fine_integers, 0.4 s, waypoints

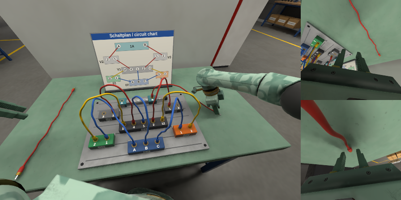R 566 -260 34, -12 -54 -83, 97 -23 1, 34. L 271 519 179, 36 -23 -90, 56 83 1, 34. Base. Head 12 47. Camera 143 17 495, 66 14 -74, 21 -98 0
56574,-25971,3440,21159,16725,-6365,3367,27131,51908,17946,8000,25863,-1670,3351,0,0,0,2099,8263

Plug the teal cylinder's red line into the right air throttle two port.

56641,-25993,1192,21148,16806,-6337,3367,27136,51909,17944,7999,25862,-1666,3351,4,2,0,2083,8263
